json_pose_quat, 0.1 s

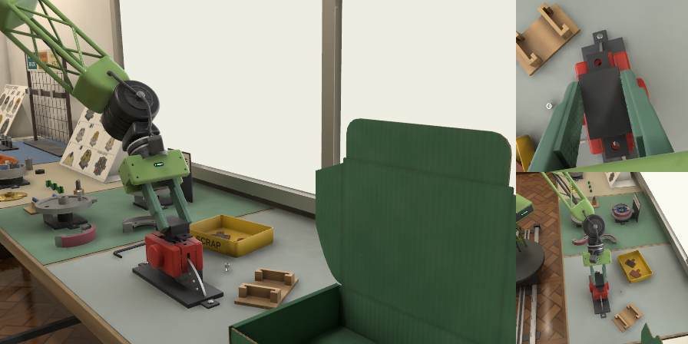R 1012 -74 108, 45 -42 -79, -68 -73 0, 35. Base. Camera 1286 -922 395, -15 97 -21, 99 15 -2
{"arm": {"position": [1.012, -0.074, 0.108], "rotation": [0.120, 0.880, -0.344, 0.305], "gripper": 0.035}, "base": [0.000, 0.000, 0.000]}

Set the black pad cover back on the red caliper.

{"arm": {"position": [1.012, -0.075, 0.104], "gripper": 0.000}}
